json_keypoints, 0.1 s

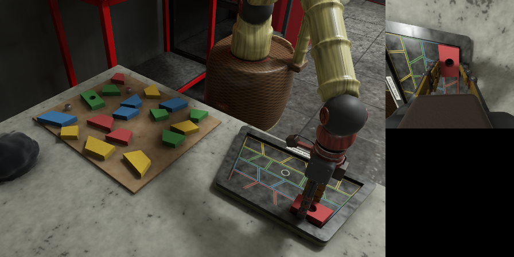R 562 519 57, 1 0 -100, 100 8 1, 50. Base. Camera 1138 609 709, -60 -49 -64, -65 76 2
{"arm": {"points": [561.2, 518.8, 176.7, 527.1, 516.3, 56.4, 597.3, 521.5, 57.0]}, "base": [0.0, 0.0, 0.000]}

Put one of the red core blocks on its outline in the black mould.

{"arm": {"points": [562.2, 519.8, 171.6, 531.8, 517.5, 51.4, 594.5, 522.3, 51.8]}}
